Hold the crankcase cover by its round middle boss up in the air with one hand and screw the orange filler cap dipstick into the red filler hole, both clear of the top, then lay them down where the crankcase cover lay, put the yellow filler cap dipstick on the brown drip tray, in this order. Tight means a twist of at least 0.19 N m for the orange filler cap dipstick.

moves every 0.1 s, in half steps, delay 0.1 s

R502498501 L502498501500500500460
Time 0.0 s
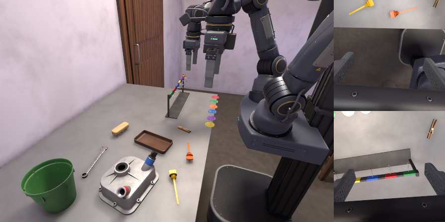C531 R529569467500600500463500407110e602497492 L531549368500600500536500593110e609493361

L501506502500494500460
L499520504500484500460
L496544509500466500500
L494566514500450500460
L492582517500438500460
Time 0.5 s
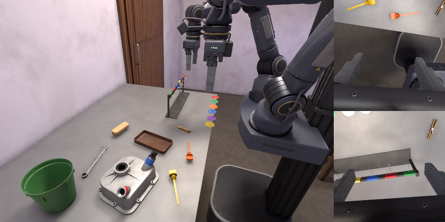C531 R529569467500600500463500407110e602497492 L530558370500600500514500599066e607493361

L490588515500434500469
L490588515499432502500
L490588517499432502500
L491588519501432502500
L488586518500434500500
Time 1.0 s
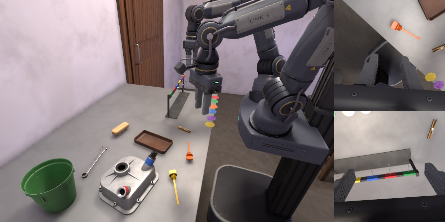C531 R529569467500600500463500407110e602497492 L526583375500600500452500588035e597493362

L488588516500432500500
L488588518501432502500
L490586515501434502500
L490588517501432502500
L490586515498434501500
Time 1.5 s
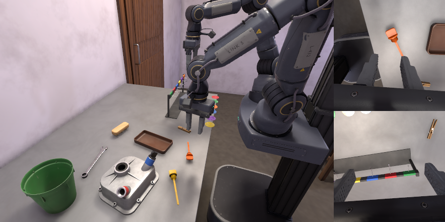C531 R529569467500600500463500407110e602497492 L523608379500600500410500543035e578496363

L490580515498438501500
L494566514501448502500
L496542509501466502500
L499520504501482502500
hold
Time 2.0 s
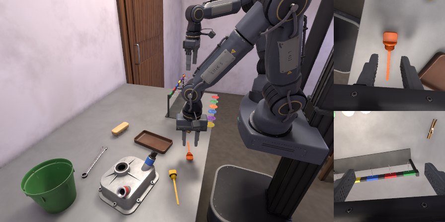C531 R529569467500600500463500407110e602497492 L520623382500600500400500504035e564501365

L502500501
hold
hold
hold
L502496499
L502496501
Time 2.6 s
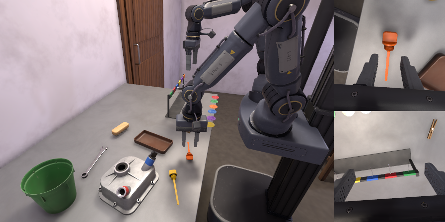C531 R529569467500600500463500407110e602497492 L520623382500600500400500504035e564501365

L502496501
hold
hold
L502500501
L504510501
L504524499
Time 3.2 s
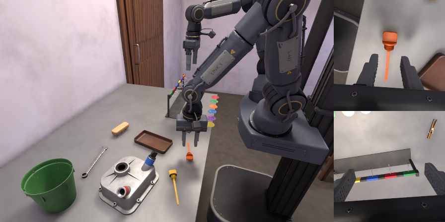C531 R529569467500600500463500407110e602497492 L521624382500600500400500504035e563501366

L502542499498498499500
L504554499
L502546501500500500500
L504532499
L502518501
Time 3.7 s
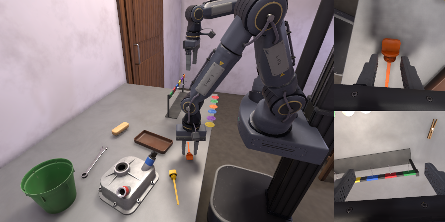C531 R529569467500600500463500407110e602497492 L521635381501600500400501504035e553507368

L502508501
hold
hold
L502498499500500500465
hold
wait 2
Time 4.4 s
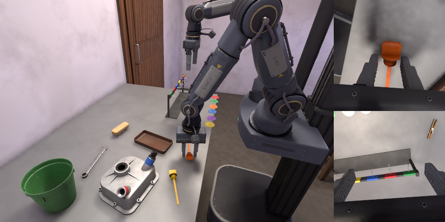C531 R529569467500600500463500407110e602497492 L521637381501600500400501504031e552508368

hold
hold
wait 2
R502500501500500500460 L502484501
R502500501500500500460 L502468501
R504498499498500501460 L501446504500504500500
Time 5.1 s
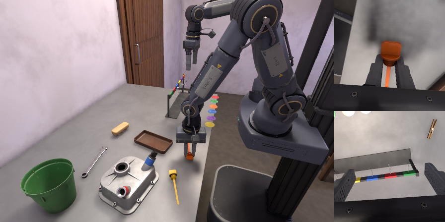C531 R529569467500600500463500407110e602497492 L521635381500600500400500504018e555506367

R503498495 L500432506502514501500
R499496488496498501500 L498428509508530500500
R496494478492498502460 L498434513512546499500
R493494469488498503460 L494440516515558500500
R492494465487496504463 L495442518515564502500
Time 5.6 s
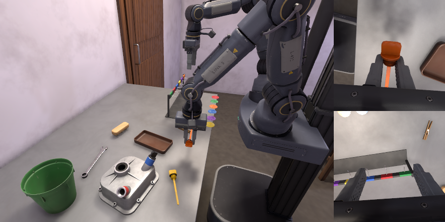C531 R528568463499600496464496407060e601497492 L520618384501600506405499530018e569499363

R491492463485496504500 L495442518516566504500
R491492463485496504500 L495440518516566506500
R491492463486496502500 L495442518517566508500
R489492463486496502500 L495446518517566510500
R491492463487496504500 L495454518518564512500
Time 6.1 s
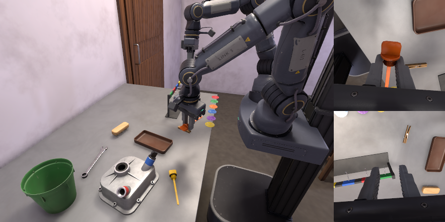C531 R525566453497598483468483407030e598499492 L518602388504598519440487579018e577497361

R491492463485496504500 L497462518518564513500
R491490461485496504500 L497472518519566515500
R491492463485498504500 L495480518518564518500
R491492463487498504500 L493484519518564520500
R491492463487496504500 L495482518520562519500
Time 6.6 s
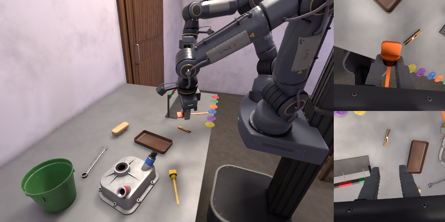C531 R521564442494595469472469409030e596500491 L516594393506594533497467595018e577497359

R491490463485496504500 L495484518521560521500
R491490463485496504500 L495482520520562526500e494508485
R492490465485496506500 L497480518520560527500
R491492463487498506500 L496476516520558527500
R491492463487498504500 L495470518521558529500
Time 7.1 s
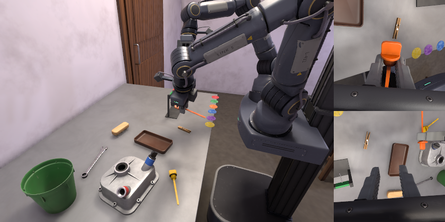C531 R518562432491590457477456413030e593502491 L514589397509588546555457572018e576499357

R491490463485496504500 L495466518520558532500
R492490465485496504500 L495462518520558534500
R493490462485498506500 L495462518520556534500
R491490463487498506500 L497462518523554535500
R492490465487496506500 L497462518523552535500
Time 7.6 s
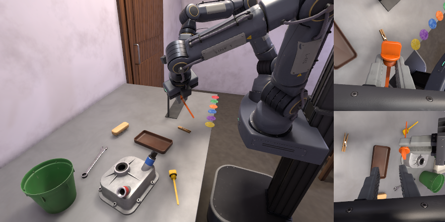C531 R515560422489583446481445419030e590504490 L512580402511581557593471524018e576500355

R493490467487496504500 L494462516521550536500
R494492471487498504500 L496464516521546536500
R496494478 L497472511516532527500
R499496488495500504500 L500484508509520516500
R501496496 L502492506
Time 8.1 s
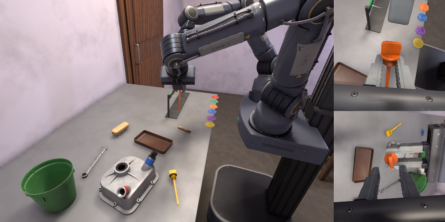C531 R512559414487577438485437424030e588506490 L511572405513574566599498483018e575500354

R502498501498500501500 L503496503501502504500
L502498501501500502500
hold
hold
hold
R504496501
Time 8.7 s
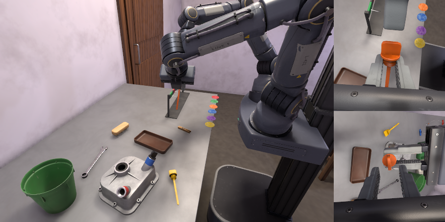C531 R512559414487577437485436425030e588506490 L511572406513573567598500481018e575500354

R505496503
hold
hold
hold
R503506495
R501516487501498502500
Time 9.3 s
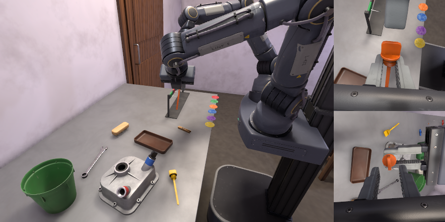C531 R512559413487576437485436425030e588506490 L511571406513573567598500481018e575500354

R500526479
R499528475499500502500
R498524480
R500518485
R500508494
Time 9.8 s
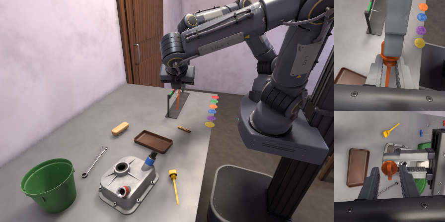C531 R511566408486576437486435425030e585508487 L511572406513573567598500481018e575500354

hold
hold
R502498501500500500470
hold
hold
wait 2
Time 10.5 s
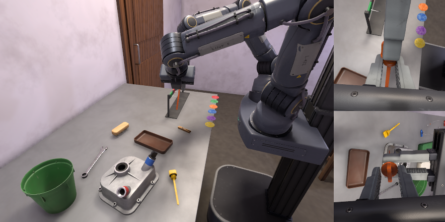C531 R511566408486576437486435425012e584508487 L511572406513573567598500481018e575500354

hold
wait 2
L504498501500502500524
hold
hold
R502498501
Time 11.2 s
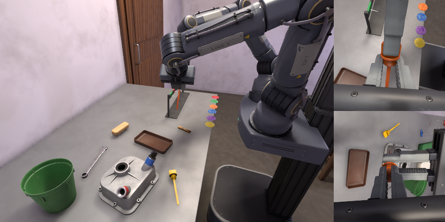C531 R511566408486576437486435425005e584508487 L511572406513573567598501480018e575500354

hold
hold
hold
hold
L501492498
L501482487
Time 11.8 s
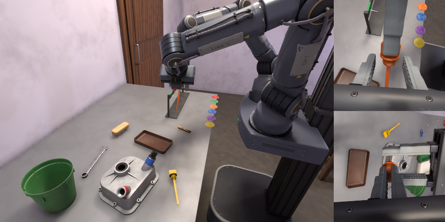C531 R511566408486576437486435425005e584508487 L511571406513573567598500480042e575500354

L494474473498500501526
L485472456495502504500
R506496505502494506500 L472488446490506507500
R507494510502484516500 L455516436483512513500
R509490523507468531500 L441540432476516517500
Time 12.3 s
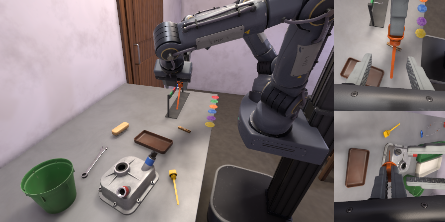C531 R512565408486576437494436424005e585508488 L504568393512579560597504475068e572502352

R514486535511452547500 L437552433472520518500
R519482544514440556500 L434556431472522518500
R520480546517434560500 L431560428470522517500
R520480546520432563500 L431562426470522517500
R520482546520432561500 L434562430469522515500
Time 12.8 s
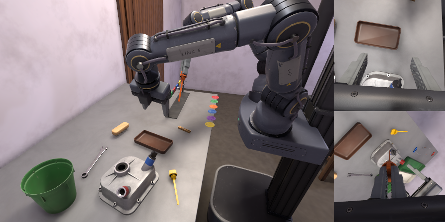C531 R516561419481577439563462432005e591505500 L485584374508593536589510455068e557513349

R522480548522430562500 L434564430469522515500
R520480548522430562500 L433566432470524513500
R520480546524432562500 L435568433472522510500
R520482546525432559500 L438568437472522510500
R520480546525430559500 L447560445474520510500
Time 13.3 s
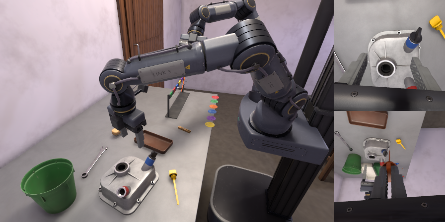C531 R521556431475577442597521486005e599504512 L467602355503599510576504435068e542527351

R520482546525432559500 L461544459481514506500
R520482546527432559500 L476526476488508503500
R520480546530430560500 L491510490495504504500
R520480546529430558500
R522480548531430558500
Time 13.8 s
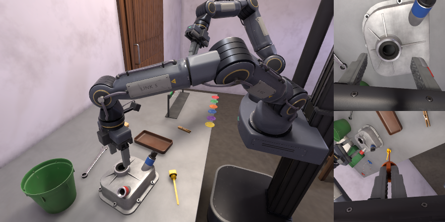C531 R525552444469577444560561551005e607505522 L460609349500600500571500430068e537533352

R520480548533430557500 L502498501
R520480546533432557500
R519482544533434555500
R518484543533436551500
R515486537529446542500
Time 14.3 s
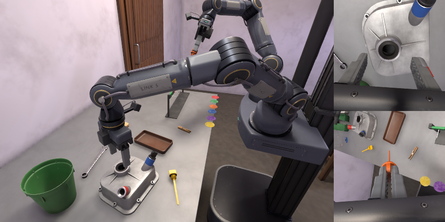C531 R530547456463577448484550585005e616507531 L460609349500600500571500430068e537533352

R511490524518464528500e505518526
R508494514511478516500e498518521
R504496505504492507500e496510509
R502498501
hold
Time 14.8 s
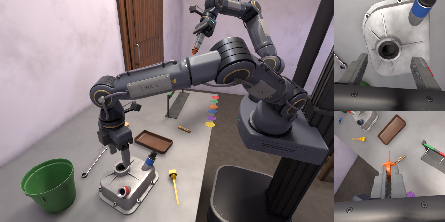C531 R531545459462577449462538585005e617509535 L460609349500600500571500430068e537533352

hold
L502510501
L502524501
L502540501
L501546504
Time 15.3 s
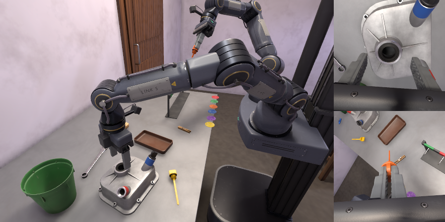C531 R531546459462577449463538585005e617509535 L460614349500600500571500430068e536535352

L503542503498500501500
L502530501
L502516501
L502504501
L502498501500500500500
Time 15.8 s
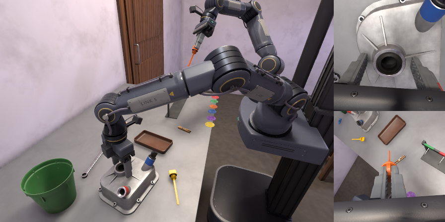C531 R531546459462577449463538585005e617509535 L461621350500600500571500430068e535537351

hold
L501498502500500500460
L502498501500500500460
L502498501500500500460
hold
L502498501500500500460
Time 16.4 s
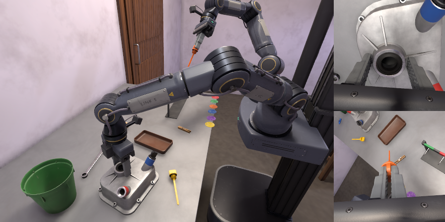C531 R531545459462577449463538585005e617509535 L460621350500600500571500430049e535538351

L502498501500500500490
L502498501500500500490
L502498501500500500490
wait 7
L502490501
L502478501
L502456501500498500500e508488498
L506438505500496500500
L512430511498486501500
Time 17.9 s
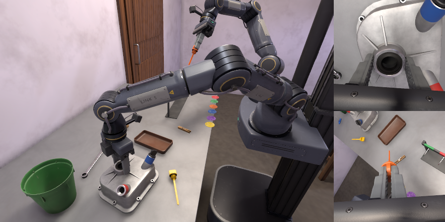C531 R531545459462577449463538585005e617509535 L460616350500600500572500431049e536535351

L518434520498476501500
L526442532500464500500
L532452541499454498500
L535456542499452498500
L536456544500450500500
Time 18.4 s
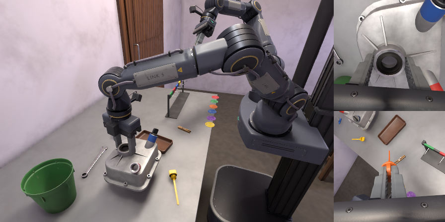C531 R531546459462577449463538585005e617509535 L466602357500600500590500457049e543522355

L535456542500450500500
L536456544499448498500
L536460544499448498500
L536462546499448498500
L536464546500448500500
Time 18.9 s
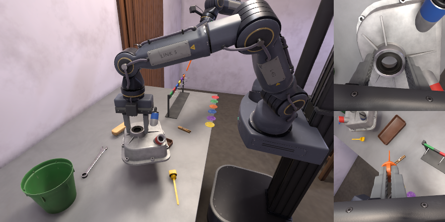C531 R531546459462577449463538585005e617509535 L475593369499600500600501504049e551512360

L536468544500448500500
L536474546499448498500
L536476546501448498500
L536476544502450499500
L535476542500450500500
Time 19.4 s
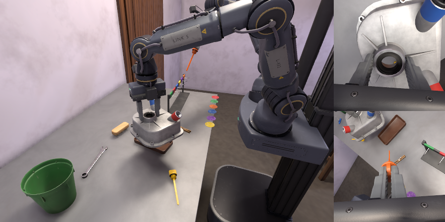C531 R531546459462577449463538585005e617509535 L484587381500600500586500551049e558504364

L536476544500448500500
L534476546502448499500
L534480544502450499500
L536484544502450499500
L536488544500448500500
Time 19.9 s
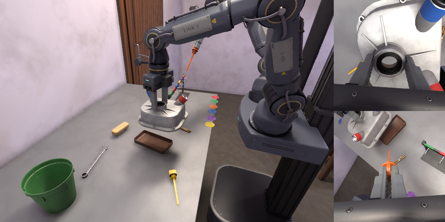C531 R531546459462577449463538585005e617509535 L493583392500600499552501586049e565500367

L536492544500448500500
L536494546502448499500
L536494544502450499500
L536494544502450499500
L533494543502450499500
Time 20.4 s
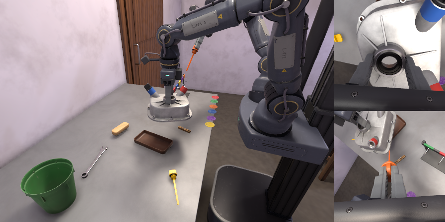C531 R531546459462577449463538585005e617509535 L502582404500600499505501600049e568497370

L531494541502454499500
L526494534502462501500
L519494522502474501500
L512492511500484500500
L506494507
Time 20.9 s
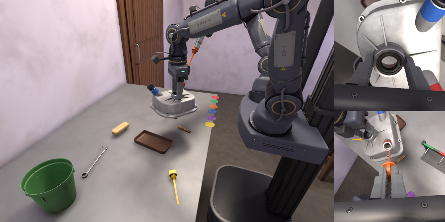C531 R531546459462577449463538585005e617509535 L509582412500600500470500595049e570496372

L503494503502498501500
L502494499
hold
hold
hold
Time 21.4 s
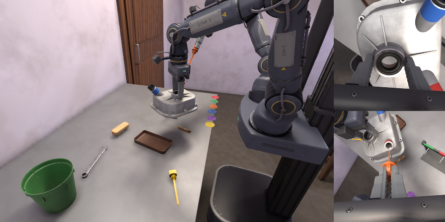C531 R531546459462577449463538585005e617509535 L509582413500600500468500595049e570496372

R498508494
R494518485
R486532475498498501500
R480546466
R474552462
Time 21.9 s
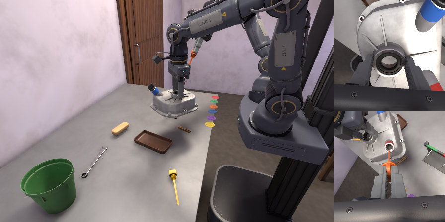C531 R528552454462576448462539584005e611511534 L509582413500600500468500595049e570496372

R474554460
R476556459
R476556461
R477552465
R481544470
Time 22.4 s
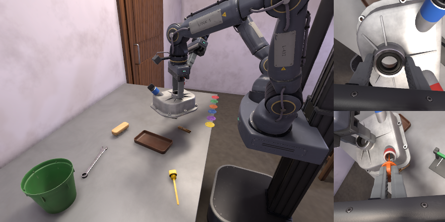C531 R520568444462576448462539584005e598515530 L509582413500600500468500595049e570496372

R490524480
R495510491
hold
hold
L502494501
hold
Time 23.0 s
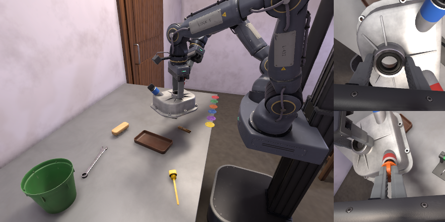C531 R518572441462576448462539584005e594516528 L509582413500600500468500595049e570496372

hold
R502500499
R502502499
R501504498
R499506496
R498508494
R498506494499502498500
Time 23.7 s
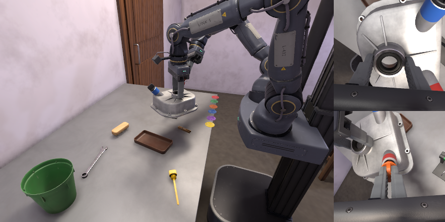C531 R518573440462576448462539584005e593517527 L509582413500600500468500595049e570496372

R501504496492516488500
R501502498483536476500
R502500499470560461500
R502498499462580446500
R502498501458588439500
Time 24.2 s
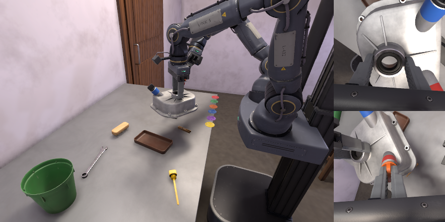C531 R517574440462576447502557582005e595513523 L509582412500600500468500595049e570496372

R502498499458588439500
R502500499458590439500
R502498501458588441500
R504500501458590439500
R502500501457590437500
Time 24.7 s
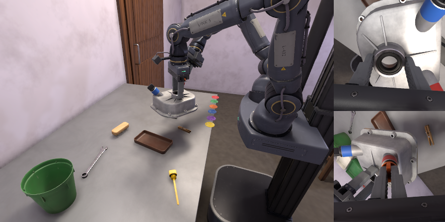C531 R517574440462576448583554518005e599505516 L509582413500600500468500595049e570496372

R502500499458588439500
R502498499458590439500
R504498499458590439500
R504498501458590439500
R502500501458588439500
